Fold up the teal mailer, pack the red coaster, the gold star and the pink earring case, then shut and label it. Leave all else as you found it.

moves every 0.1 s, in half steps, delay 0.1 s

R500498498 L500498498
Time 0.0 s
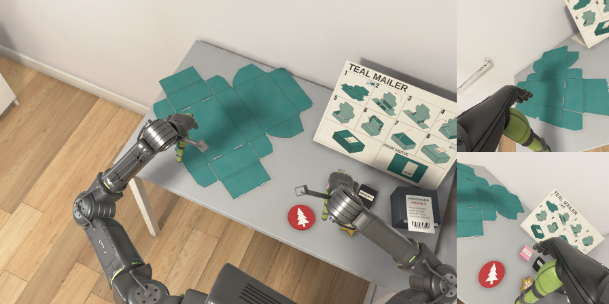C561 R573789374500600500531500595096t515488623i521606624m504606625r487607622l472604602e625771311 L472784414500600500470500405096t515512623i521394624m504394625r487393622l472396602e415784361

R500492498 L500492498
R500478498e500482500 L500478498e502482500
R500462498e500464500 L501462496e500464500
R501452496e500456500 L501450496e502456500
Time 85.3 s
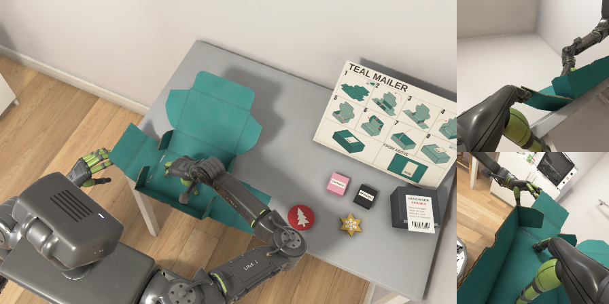C561 R467832404498600503418497558096t515488623i524606624m506605625r490541566l478539559e539781335 L408832415581539544466592481096t515512623i521395624m504394626r488393621l472396602e339820322

Rm498505500 Li501497499
hold
hold
L507488504499514504500t500489502i500508501m500510500r500510500l500507504
Rm499506501 L516476504498528508500i499512502m500512500r500512500l501509505
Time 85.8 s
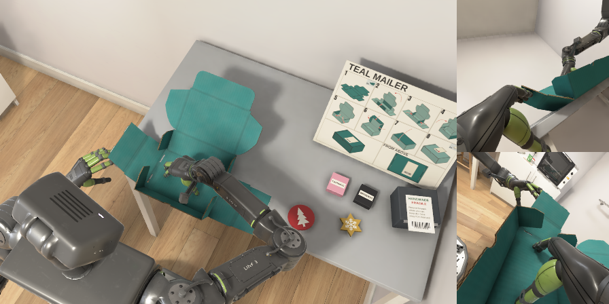C561 R467832404498600503418497557096t515488623i524606624m506606625r490541566l478539559e539781335 L408832415581539544466592481096t515512623i522394624m504394626r488393621l472396602e339820323

Rt501498499 L519474504496532509500i500508501m500511500r500511500
L519474504496532509500t500495500i500504500m500504500
L522476503498532510500t500496501i501500500m500499500e461476573
L522480503498532510500t500487501i500505501m500502500
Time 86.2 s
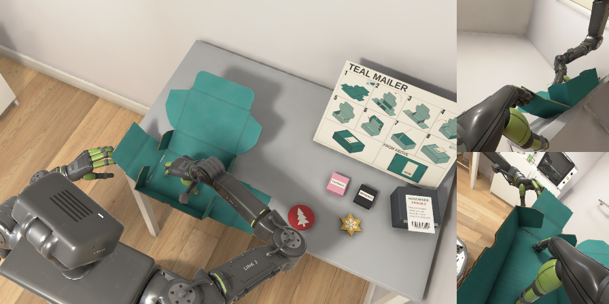C561 R467832404498600503418497558096t515487623i524606624m506605626r490541566l478539559e539781335 L412827415586545525457589488080t515501625i520406626m504406626r488406622l473405607e330816336

L521482505498532510500t501478500i500510501m500506500
Rm498507499 L523482505500532508500t501479499i500510500
Rt501497498 L526484504500532508500t500510499i501495499m500499500
L526484504500534508500i501488498
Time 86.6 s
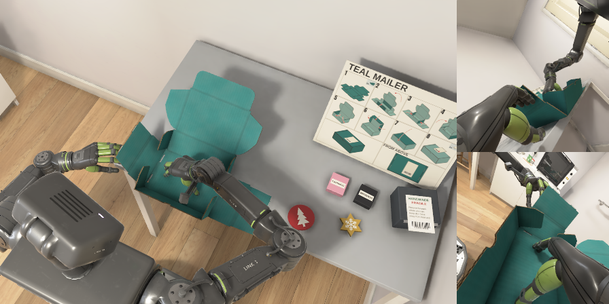C561 R467832404498600503418496558096t515487623i524606624m506605626r490541566l478539559e539781335 L417823414586551503449586499053t516482625i520416627m504410626r488406622l473405607e326812352

Rt500496498 L526486504500532508500i501487498
L528488504502532509500i501490498e517486570
Rt500499499 L528490502502532509500
Rt500499499m499503501 L531490501502532511500
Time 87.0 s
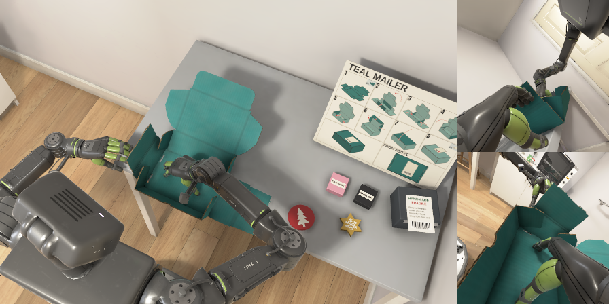C561 R467832404498600503418497558096t515485621i524606624m506608625r490541566l478539559e539782335 L422820414581556483445583513078t515499625i521406625m504407626r488406622l473405607e329810368

L538496496505526513500
L545502490506520518500i500499501
Rm499502501 L549510483508512520500i500501501
L550512479510504521500i500503501
